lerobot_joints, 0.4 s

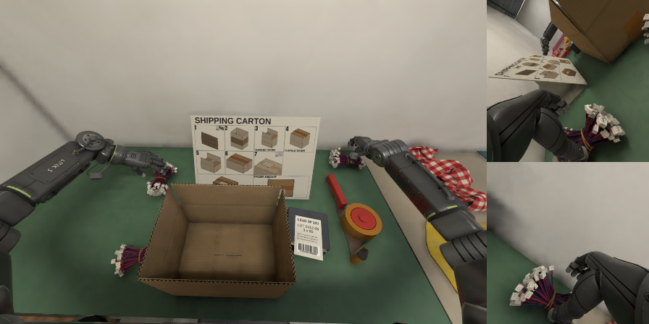R joints 37 49 -36 73 37 -38 25, 653 -420 868, 27 -3 -96, 95 -12 27, 64, tips 13 1 105, 18 78 105, 3 78 105, -10 78 102, -23 78 91. L joints 50 58 -57 69 -62 67 86, 536 336 867, 18 -12 -98, -9 99 -14, 64, tips 13 -1 105, 18 -78 105, 3 -78 105, -11 -78 102, -23 -78 91. Torso joints 729. Base. Camera 130 2 1398, 66 1 -75, 2 -100 0
{"right_j1.pos": 37.2, "right_j2.pos": 49.0, "right_j3.pos": -35.8, "right_j4.pos": 72.6, "right_j5.pos": 37.5, "right_j6.pos": -38.4, "right_j7.pos": 25.2, "right_grip.pos": 79, "right_thumb_x.pos": 12.6, "right_thumb_y.pos": 1.4, "right_thumb_z.pos": 104.9, "right_index_x.pos": 17.7, "right_index_y.pos": 77.6, "right_index_z.pos": 105.5, "right_middle_x.pos": 3.4, "right_middle_y.pos": 78.0, "right_middle_z.pos": 105.3, "right_ring_x.pos": -10.5, "right_ring_y.pos": 78.3, "right_ring_z.pos": 102.3, "right_little_x.pos": -23.4, "right_little_y.pos": 78.3, "right_little_z.pos": 90.5, "left_j1.pos": 49.7, "left_j2.pos": 58.5, "left_j3.pos": -57.3, "left_j4.pos": 69.5, "left_j5.pos": -61.7, "left_j6.pos": 66.9, "left_j7.pos": 85.7, "left_grip.pos": 79, "left_thumb_x.pos": 12.6, "left_thumb_y.pos": -1.4, "left_thumb_z.pos": 104.9, "left_index_x.pos": 17.7, "left_index_y.pos": -77.7, "left_index_z.pos": 105.5, "left_middle_x.pos": 3.3, "left_middle_y.pos": -78.1, "left_middle_z.pos": 105.3, "left_ring_x.pos": -10.5, "left_ring_y.pos": -78.3, "left_ring_z.pos": 102.2, "left_little_x.pos": -23.4, "left_little_y.pos": -78.3, "left_little_z.pos": 90.5, "t1.pos": 729.4, "forward.pos": 0.0, "left.pos": 0.0, "turn_left.pos": 0.0}

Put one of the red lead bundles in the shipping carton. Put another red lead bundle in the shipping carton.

{"right_j1.pos": 39.0, "right_j2.pos": 42.1, "right_j3.pos": -37.7, "right_j4.pos": 58.8, "right_j5.pos": 36.7, "right_j6.pos": -30.2, "right_j7.pos": 21.1, "right_grip.pos": 79, "right_thumb_x.pos": 12.7, "right_thumb_y.pos": 1.2, "right_thumb_z.pos": 104.9, "right_index_x.pos": 17.6, "right_index_y.pos": 77.6, "right_index_z.pos": 105.4, "right_middle_x.pos": 3.3, "right_middle_y.pos": 77.3, "right_middle_z.pos": 105.3, "right_ring_x.pos": -10.5, "right_ring_y.pos": 78.2, "right_ring_z.pos": 102.3, "right_little_x.pos": -23.6, "right_little_y.pos": 80.4, "right_little_z.pos": 89.6, "left_j1.pos": 47.4, "left_j2.pos": 52.2, "left_j3.pos": -58.0, "left_j4.pos": 60.4, "left_j5.pos": -62.1, "left_j6.pos": 64.8, "left_j7.pos": 79.3, "left_grip.pos": 79, "left_thumb_x.pos": 12.8, "left_thumb_y.pos": -1.2, "left_thumb_z.pos": 104.9, "left_index_x.pos": 17.7, "left_index_y.pos": -77.6, "left_index_z.pos": 105.4, "left_middle_x.pos": 3.3, "left_middle_y.pos": -77.4, "left_middle_z.pos": 105.3, "left_ring_x.pos": -10.5, "left_ring_y.pos": -78.2, "left_ring_z.pos": 102.2, "left_little_x.pos": -23.7, "left_little_y.pos": -80.4, "left_little_z.pos": 89.6, "t1.pos": 729.5, "forward.pos": 0.0, "left.pos": 0.0, "turn_left.pos": 0.0}
